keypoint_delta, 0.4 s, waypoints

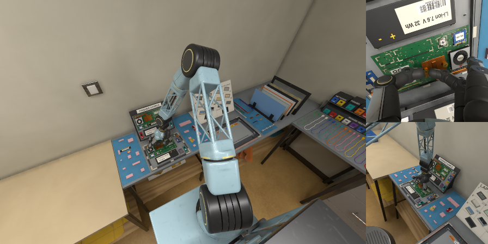R -167 912 629, -16 99 -3, -97 -16 -16, 7, tips 0 -18 158, 30 103 173, 0 13 162, -30 95 176. Base. Camera 935, 0 72 69, 100 0 0

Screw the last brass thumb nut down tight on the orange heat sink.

R493500513509501497525499451t500498499i500514490m500505499r500522487 B500500500
